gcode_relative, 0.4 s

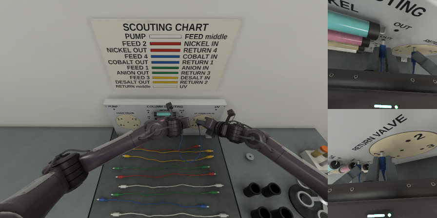R 582 -188 172, 67 50 -56, -1 -74 -67, 13. L 577 -88 179, 64 -26 -73, 0 -94 34, 13. Base. Head 0 48. Camera 135 -2 779, 67 0 -75, 0 -100 0

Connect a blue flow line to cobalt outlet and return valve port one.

T1 G91 G1 X5.4 Y-0.8 Z0.8 A0.0 B-0.3 C-0.4 S0.5
T2 G91 G1 X6.1 Y0.8 Z0.2 A0.0 B0.0 C0.0 S0.2
